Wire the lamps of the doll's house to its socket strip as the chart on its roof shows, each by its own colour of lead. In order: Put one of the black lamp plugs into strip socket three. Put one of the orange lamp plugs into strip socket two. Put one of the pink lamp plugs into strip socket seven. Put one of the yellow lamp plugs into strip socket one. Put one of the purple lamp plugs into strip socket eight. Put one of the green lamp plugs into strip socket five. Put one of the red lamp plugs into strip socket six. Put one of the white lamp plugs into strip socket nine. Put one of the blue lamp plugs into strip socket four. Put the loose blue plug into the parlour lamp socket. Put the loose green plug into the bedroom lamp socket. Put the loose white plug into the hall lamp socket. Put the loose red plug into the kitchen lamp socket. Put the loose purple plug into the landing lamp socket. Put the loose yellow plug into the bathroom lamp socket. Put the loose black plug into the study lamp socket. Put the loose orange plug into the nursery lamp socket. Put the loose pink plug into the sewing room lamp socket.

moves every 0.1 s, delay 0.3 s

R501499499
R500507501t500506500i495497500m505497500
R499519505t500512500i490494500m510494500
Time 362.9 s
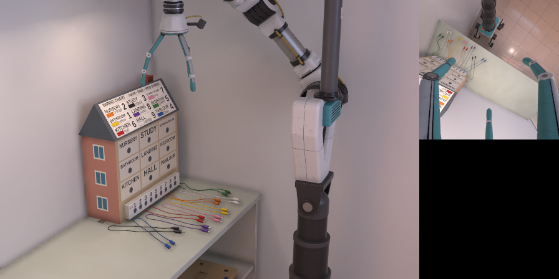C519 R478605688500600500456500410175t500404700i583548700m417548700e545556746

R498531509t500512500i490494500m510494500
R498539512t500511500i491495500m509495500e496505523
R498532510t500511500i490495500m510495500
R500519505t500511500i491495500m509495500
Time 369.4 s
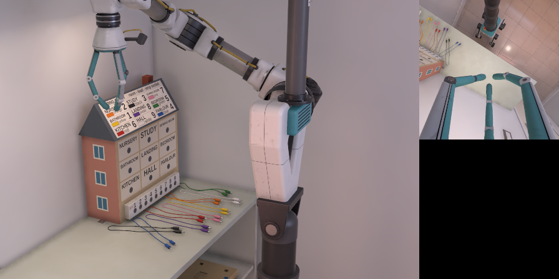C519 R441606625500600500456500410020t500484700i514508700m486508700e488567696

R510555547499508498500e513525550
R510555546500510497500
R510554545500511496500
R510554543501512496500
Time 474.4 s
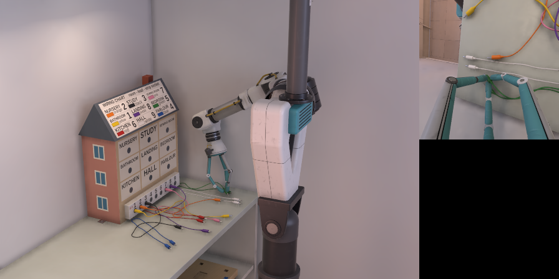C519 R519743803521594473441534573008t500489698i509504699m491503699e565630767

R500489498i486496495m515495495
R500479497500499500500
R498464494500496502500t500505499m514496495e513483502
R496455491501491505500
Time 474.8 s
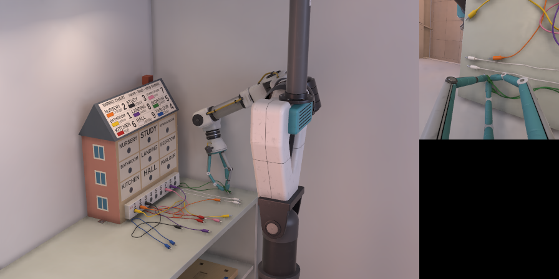C519 R519742802521594473441534573008t500489698i509504699m491503699e566629767

R492451486501481511500
R490453483501471516500t500504499i487496495
R489460481502463519500m515496495
R487468480503458519500
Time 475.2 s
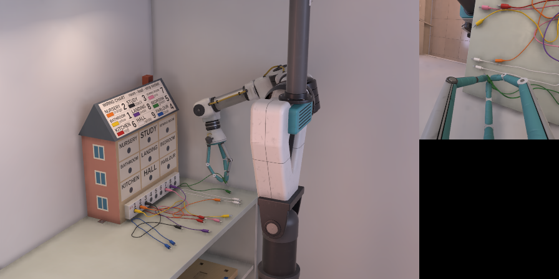C519 R518730801519595476435531569008t500489698i509505699m491504699e572623768

R485475479505455516500
R483479478507454514500i486496495m515496494
R482483477510453510500t500503499
R482487476514453507500
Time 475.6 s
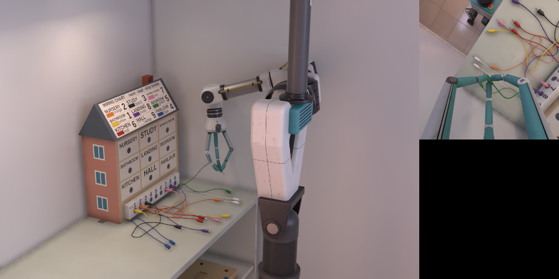C519 R513717795507599485406511532008t500489698i509505699m491504700e586618767

R480491476519453505500
R480495475522453503500m515497494
R480500475526453502500
R480503476530453502500i486497495
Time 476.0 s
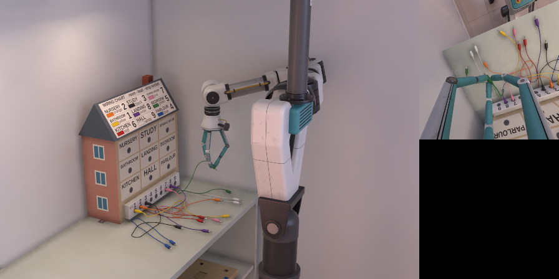C519 R506711789499600501403500476008t500489698i509505699m491504699e593617766

R481507477532454503500
R481510478533455505500t500502500
R482513481532456507500
R482516483531456508500
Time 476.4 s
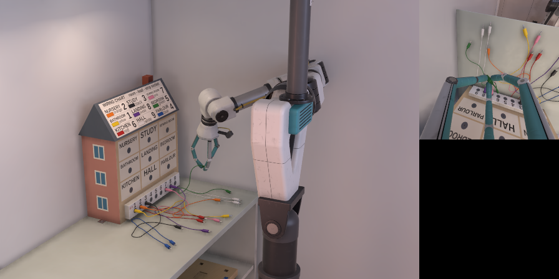C519 R498712783488595531432515428008t500489698i509506699m491505699e594619765

R483518486528457507500t500502499
R484520488525458505500e510503497
R484522491523459502500e503501499
R483523494522460498500e499502500
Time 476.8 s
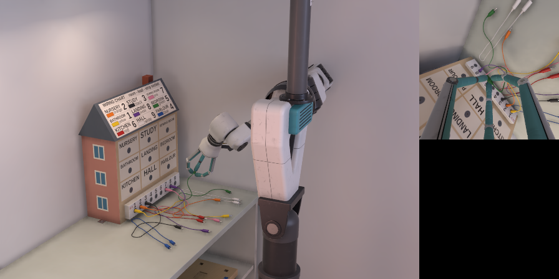C519 R490715779464579550469540414008t500489699i509506699m491505699e597623764

R483524496523462494500
R483525498525466491500
R480528498529470490500
R476531500530474491500
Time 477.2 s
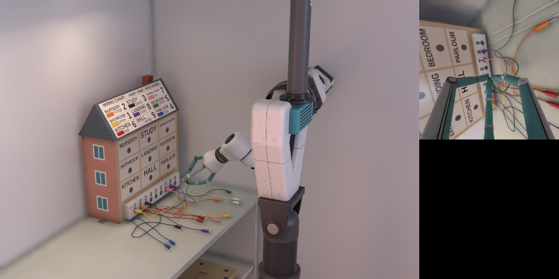C519 R481722775435562544516567427008t500489698i509506699m491505699e598624764

R472533502523482495500
R471531505514490498500
R475524506
R480515506t500501500
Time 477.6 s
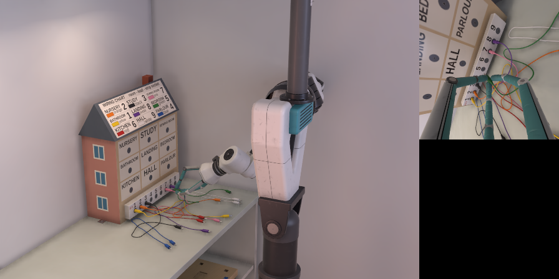C519 R474732775428557539543581460008t500489698i509506699m491505699e590630765

R488507505
R493502503
hold
R499498499501500500500
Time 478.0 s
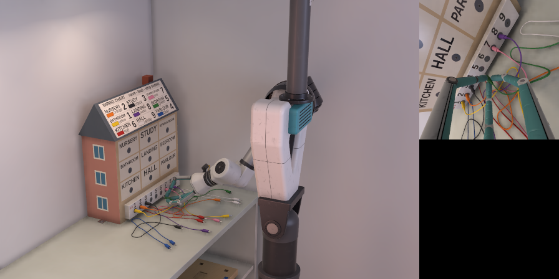C519 R464742778425554539547584474008t500489698i509506699m491505699e579637765

hold
R500498498
hold
hold
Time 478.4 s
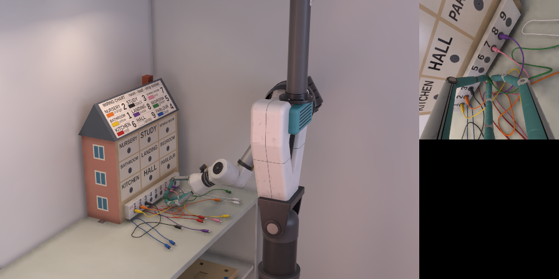C519 R463742779426554540547584475008t500489699i509506699m491505699e577638765

Rm516497495
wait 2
R499497500499500497500t500507498i478493491m523493490
R498496501498499495500t500509497i476491490m526492489e499492502
R497495501497498494500i475491489e498489503
